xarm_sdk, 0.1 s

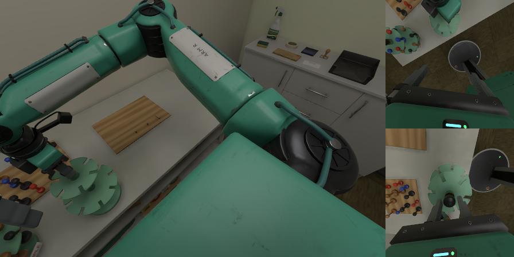R 505 66 256, 0 0 -100, -95 -31 0, 39. L 336 124 430, 0 0 -100, -61 -79 0, 110. Base. Camera 109 -53 682, 44 -45 -78, -71 -70 0
right.set_servo_cartesian([505.3, 66.3, 256.1, -179.8, 0.0, -71.7])
right.set_gripper_position(299)
left.set_servo_cartesian([336.3, 123.9, 430.1, 179.8, -0.2, -37.7])
left.set_gripper_position(850)
base.move(0.0, 0.0, 0.0)

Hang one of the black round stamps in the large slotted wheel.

right.set_servo_cartesian([505.6, 66.3, 256.1, -179.8, 0.0, -44.2])
left.set_servo_cartesian([336.3, 123.7, 430.0, 179.9, -0.1, -37.7])
base.move(0.0, -0.1, 0.0)
